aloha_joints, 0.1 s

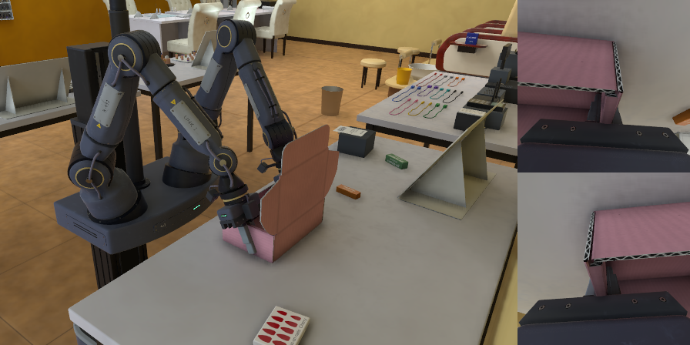R joints -44 39 -30 110 -28 19 44, 505 -86 801, 44 -1 -90, 1 100 0, 9. L joints -31 32 -25 113 -34 18 38, 507 149 800, 44 0 -90, 2 100 0, 9. Torso joints 384. Base. Camera 1012 -803 1409, -52 74 -42, 81 58 3
[-0.548, 0.567, -0.440, 1.967, -0.595, 0.309, 0.658, 0.09, -0.763, 0.676, -0.520, 1.918, -0.496, 0.339, 0.774, 0.09, 0.384, 0.000, 0.000, 0.000]

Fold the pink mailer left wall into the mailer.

[-0.573, 0.574, -0.472, 1.983, -0.610, 0.267, 0.681, 0.07, -0.798, 0.684, -0.557, 1.937, -0.508, 0.306, 0.799, 0.07, 0.381, 0.000, 0.000, 0.000]
